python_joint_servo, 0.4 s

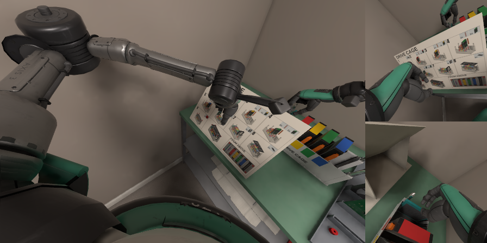R joints 55 45 -35 61 84 -72 -50, 599 -343 170, 3 4 -100, 67 74 5, 6, tips 15 35 124, 24 57 125, 6 57 125, -10 43 56, -22 42 51. L joints 102 27 -99 121 59 -75 85, 400 -40 240, 0 -1 -100, -97 26 0, 9, tips 15 -30 124, 15 -63 125, 7 -44 75, -10 -41 66, -22 -39 59. Torso joints 362. Base. Head 17 49. Camera 87 22 566, 61 19 -77, 28 -96 -1
right.servo_j([0.958, 0.784, -0.604, 1.057, 1.473, -1.265, -0.874])
right.gripper.move(0.006)
right.move_thumb(0.015, 0.035, 0.124)
right.move_index(0.024, 0.057, 0.125)
right.move_middle(0.006, 0.057, 0.125)
right.move_ring(-0.010, 0.043, 0.056)
right.move_little(-0.022, 0.042, 0.051)
left.servo_j([1.779, 0.472, -1.731, 2.105, 1.022, -1.317, 1.489])
left.gripper.move(0.009)
left.move_thumb(0.015, -0.030, 0.124)
left.move_index(0.015, -0.063, 0.125)
left.move_middle(0.007, -0.044, 0.075)
left.move_ring(-0.010, -0.041, 0.066)
left.move_little(-0.022, -0.039, 0.059)
torso.move(0.362)
base.move(0.000, 0.000, 0.000)
head.move(0.288, 0.849)

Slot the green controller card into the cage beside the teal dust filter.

right.servo_j([0.767, 1.064, -0.507, 1.431, 1.537, -1.226, -0.620])
right.gripper.move(0.022)
right.move_thumb(0.014, 0.028, 0.124)
right.move_index(0.024, 0.065, 0.125)
right.move_middle(0.006, 0.065, 0.125)
right.move_ring(-0.010, 0.041, 0.061)
right.move_little(-0.021, 0.039, 0.058)
left.servo_j([1.780, 0.473, -1.730, 2.107, 1.023, -1.319, 1.489])
left.move_thumb(0.015, -0.031, 0.125)
left.move_index(0.015, -0.063, 0.126)
left.move_ring(-0.010, -0.041, 0.065)
left.move_little(-0.021, -0.039, 0.059)
head.move(0.287, 0.847)
